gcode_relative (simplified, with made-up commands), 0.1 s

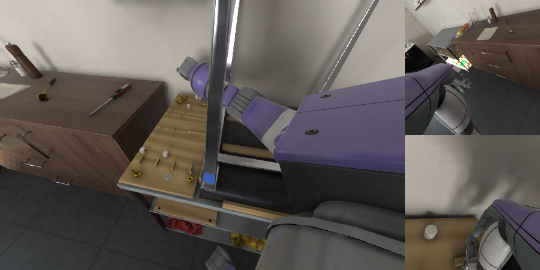R 584 -575 29, 6 -7 -100, -20 -98 6, 9, tips 18 30 107, 18 63 108, 7 45 64, -10 43 57. L 435 407 465, 0 0 -100, -100 0 0, 96, tips 15 12 123, 21 -106 124, 4 -106 125, -13 -107 122. Base. Head -50 45. Camera 179 -62 411, 45 -54 -71, -77 -64 0

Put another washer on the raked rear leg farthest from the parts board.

T1 G91 G1 X-4.6 Y12.4 Z12.3 A-0.4 B-0.6 C5.4 S0.0
